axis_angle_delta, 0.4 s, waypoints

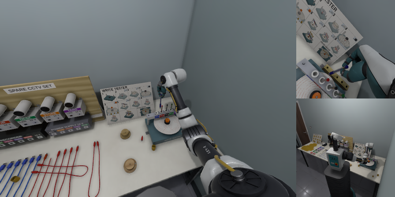R 572 -400 277, 0 0 -100, 100 8 0, 0, tips 15 37 124, 16 57 125, 6 45 63, -10 43 56, -22 42 50. Base. Camera 72 -44 736, 70 -35 -62, -45 -89 0

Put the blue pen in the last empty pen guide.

position: -3.0 4.9 2.4; rotation: 0.03 0.03 1.00 4.9; thumb: 0.1 1.0 -0.3; index: 0.2 -1.0 -0.4; middle: 0.0 0.0 0.0; ring: 0.0 0.0 0.0; little: 0.0 0.0 0.0
base: 0.0 0.0 -0.1
